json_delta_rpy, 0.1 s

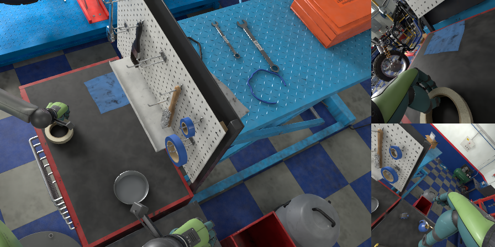R 427 -384 544, 0 0 -100, 98 -21 0, 96, tips 15 -12 123, 21 106 124, 4 106 125, -13 107 122, -28 104 102. L 517 311 20, 0 0 -100, -86 -51 0, 14, tips 15 -30 124, 21 -58 126, 4 -59 125, -13 -56 122, -27 -58 109. Camera 225 -374 1401, 44 21 -88, 69 -70 18

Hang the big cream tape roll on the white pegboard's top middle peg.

{"left": {"position": {"x": 0.0, "y": 0.0, "z": 1.0}, "grip": 0.00, "thumb": {"thumb_x": 1.0, "thumb_y": -9.0, "thumb_z": -4.5}, "index": {"index_x": 0.0, "index_y": 5.2, "index_z": -2.2}, "middle": {"middle_x": 0.0, "middle_y": 2.4, "middle_z": -1.4}, "little": {"little_x": -0.2, "little_y": 1.0, "little_z": 0.0}}}
